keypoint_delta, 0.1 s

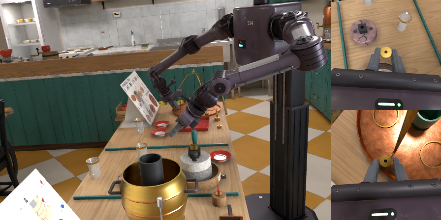R 4 612 1989, 39 87 31, 63 0 -78, 31. L -12 460 1158, -64 71 29, 41 0 91, 23. Base. Camera 651, -3 30 95, 100 10 0

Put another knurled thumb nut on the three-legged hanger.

R500500500494500507505500495 L500500500496500491504500509 B500500500
